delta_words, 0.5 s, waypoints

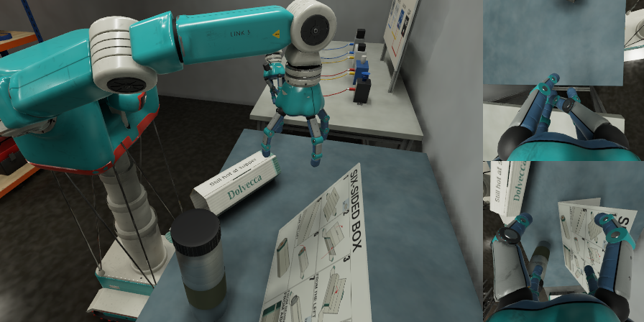R 99 315 470, 1 100 -1, 41 -1 -91, 115, tips 0 -64 123, 64 0 123, 0 64 123, -64 0 123. L 123 469 1004, 9 86 -50, -93 -11 -36, 0, tips 0 -21 112, 18 0 130, 0 -24 130, -18 0 131. Base. Camera 1430, -1 60 80, 100 2 0

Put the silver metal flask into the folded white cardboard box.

R right 0 close 1t500501500i500500500m500500500r500500500 L right 0t500498498i500500500m500503500r499500500 B494503472
